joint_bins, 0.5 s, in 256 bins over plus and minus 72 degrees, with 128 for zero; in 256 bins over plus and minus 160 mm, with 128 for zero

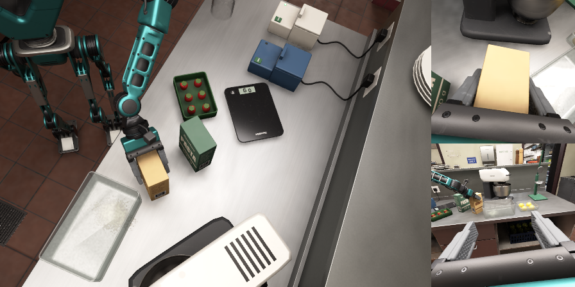R joints 0 37 50 124 -70 79 -38, 371 -337 289, 68 73 -7, 73 -67 12, 94. L joints -59 142 36 90 -121 38 88, 647 317 133, 72 17 -67, 24 -97 1, 69. Torso joints 235. Camera 938 316 1051, -35 20 -92, 22 97 12

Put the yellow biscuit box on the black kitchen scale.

128 128 128 128 128 128 128 255 130 128 128 128 131 129 126 163 128
